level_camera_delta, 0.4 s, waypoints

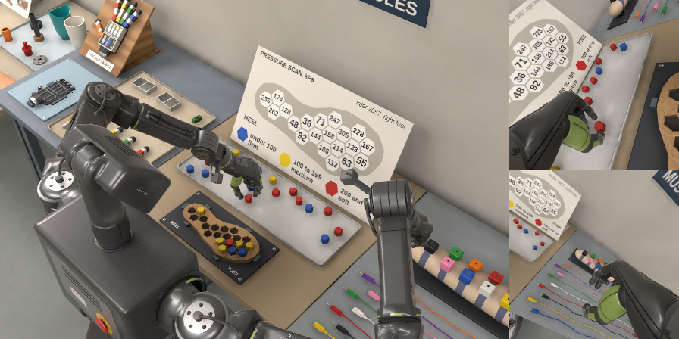R 229 1014 769, -15 98 -11, 70 18 69, 38, tips 15 21 124, 24 73 125, 6 73 125, -10 40 66, -21 39 59. L -72 1340 1217, -1 100 -1, -99 -1 -15, 14, tips 15 -26 124, 15 -67 126, 6 -44 74, -10 -41 66, -21 -39 59. Base. Camera 1373, -3 71 70, 100 4 0

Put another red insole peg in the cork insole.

R500500500500500500499t500500500i500501500m500500500r500500500l500500500 L500507500500500500491t500495500i501509500m499501499r500500500l500500499 B500500500
